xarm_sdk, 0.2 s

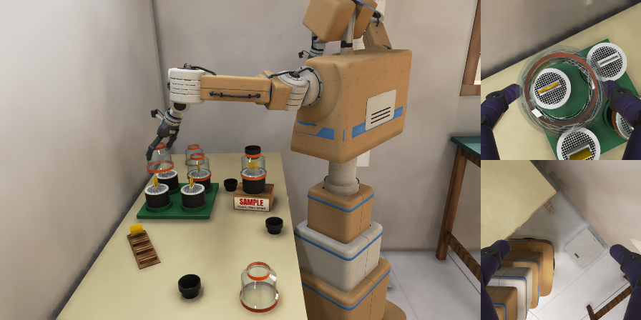R 389 -290 1126, 29 0 -96, 0 -100 0, 107, tips 0 -62 146, 0 61 147. L 466 483 993, 49 17 -85, 33 -94 0, 84, tips 0 51 146, 0 -50 147. Base. Camera -622 1067 1431, 69 -62 -37, -68 -73 -4
right.set_servo_cartesian([389.5, -290.2, 1126.1, 179.7, -17.1, 0.1])
right.set_gripper_position(718)
right.move_thumb(0.0, -62.1, 146.1)
right.move_index(0.0, 61.1, 146.9)
left.set_servo_cartesian([466.0, 482.7, 993.5, -180.0, -31.6, 19.3])
left.set_gripper_position(569)
left.move_thumb(0.0, 51.3, 146.1)
left.move_index(0.0, -49.6, 146.7)
base.move(0.0, 0.0, 0.0)

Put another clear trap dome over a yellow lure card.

right.set_servo_cartesian([389.6, -290.1, 1126.0, 179.7, -17.0, 0.1])
right.set_gripper_position(724)
right.move_index(0.0, 61.4, 146.9)
left.set_servo_cartesian([466.3, 511.3, 958.6, -179.9, -32.0, 22.3])
left.set_gripper_position(468)
left.move_thumb(0.0, 33.2, 145.1)
left.move_index(0.0, -21.6, 143.7)
